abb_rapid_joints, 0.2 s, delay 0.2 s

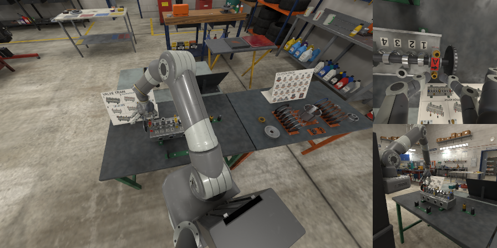R joints 6 46 23 93 -32 50 -67, 652 123 205, 2 7 -100, 22 97 7, 18, tips 0 -22 176, 30 122 159, 0 20 178, -30 123 158. Torso joints 901. Base. Head -26 55. Camera 5 125 959, 52 -26 -82, -44 -90 0
MoveAbsJ [6.4,46.1,22.8,92.6,-31.5,50.4,-67.5], vmax, fine, tool0;
g_MoveTo 18.5;
Set_thumb [0.0,-21.8,176.0];
Set_index [30.3,122.2,159.3];
Set_middle [0.0,20.0,178.3];
Set_ring [-30.3,123.4,158.2];
Set_torso [900.8];
Set_base [0.0,0.0,0.0];
Set_head [-26.3,54.9];

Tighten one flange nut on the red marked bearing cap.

MoveAbsJ [12.9,50.8,33.7,89.1,-44.9,59.1,-111.1], vmax, fine, tool0;
g_MoveTo 7.5;
Set_thumb [0.0,-16.8,176.0];
Set_index [30.3,125.2,157.3];
Set_middle [0.0,13.5,178.2];
Set_ring [-30.3,124.5,157.6];
Set_head [-26.2,54.9];
